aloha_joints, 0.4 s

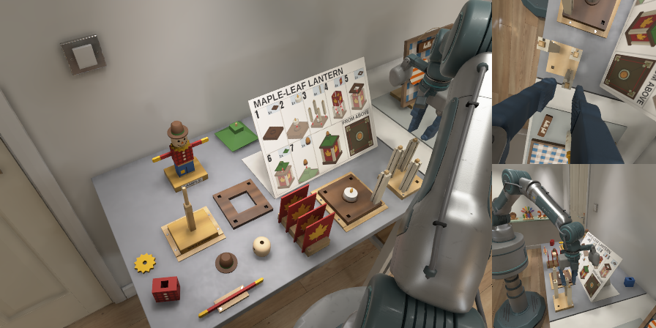R joints 61 53 70 0 56 35, 361 -605 175, 0 0 -100, 99 -12 0, 31. Torso joints 262. Base. Camera 39 240 852, 54 -41 -73, -61 -79 -1
[1.071, 0.932, 1.219, -0.001, 0.982, 0.616, 0.34, 0.262, 0.000, 0.000, 0.000]

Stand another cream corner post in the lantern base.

[1.071, 0.979, 1.224, -0.001, 0.929, 0.616, 0.34, 0.262, 0.000, 0.000, 0.000]
